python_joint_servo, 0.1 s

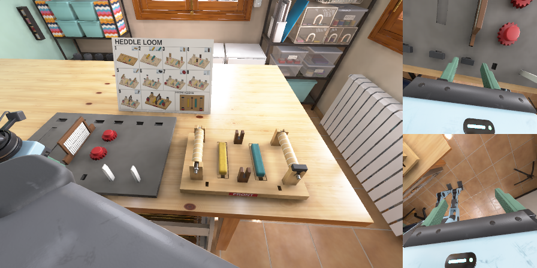R joints 15 114 26 122 -58 95 -141, 325 -378 270, 0 0 -100, 0 -100 0, 110. L joints 125 128 -104 135 76 -84 27, 220 542 65, 24 9 -97, 35 -94 0, 52. Torso joints 471. Base. Head 24 45. Camera 143 33 474, 65 29 -71, 40 -91 0
right.servo_j([0.260, 1.988, 0.448, 2.125, -1.012, 1.654, -2.458])
right.gripper.move(0.110)
left.servo_j([2.181, 2.242, -1.807, 2.349, 1.320, -1.474, 0.474])
left.gripper.move(0.052)
torso.move(0.471)
base.move(0.000, 0.000, 0.000)
head.move(0.416, 0.784)

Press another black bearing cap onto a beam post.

right.servo_j([0.261, 1.987, 0.448, 2.125, -1.013, 1.655, -2.458])
left.servo_j([2.170, 2.253, -1.829, 2.343, 1.300, -1.447, 0.463])
